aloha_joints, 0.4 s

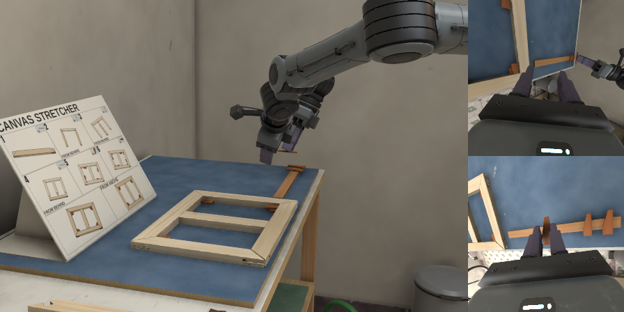R joints 86 34 -97 80 -54 -2 -50, 644 -142 114, 32 31 -90, 13 -95 -28, 19. L joints 98 49 -115 96 -24 15 -34, 599 137 170, 31 -66 -68, -9 -74 67, 49. Torso joints 458. Base. Camera 182 1302 460, 39 -89 -24, -91 -40 1
[1.704, 0.852, -2.007, 1.679, -0.426, 0.262, -0.586, 0.52, 1.505, 0.596, -1.688, 1.388, -0.948, -0.030, -0.875, 0.20, 0.458, 0.000, 0.000, 0.000]

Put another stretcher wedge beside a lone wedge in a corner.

[1.312, 0.783, -1.788, 1.409, 0.007, 0.649, -0.453, 0.41, 1.313, 0.632, -1.518, 1.309, -0.656, 0.305, -0.832, 0.13, 0.459, 0.000, 0.000, 0.000]
